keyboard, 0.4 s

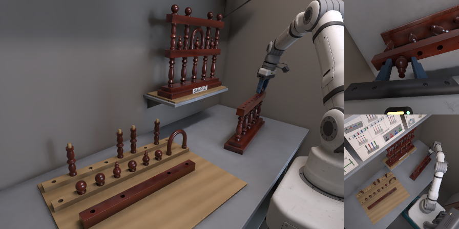R 503 269 1151, -9 99 10, -74 0 -67, 44. Base. Camera 494, 2 36 93, 100 -6 0

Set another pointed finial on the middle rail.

> r11
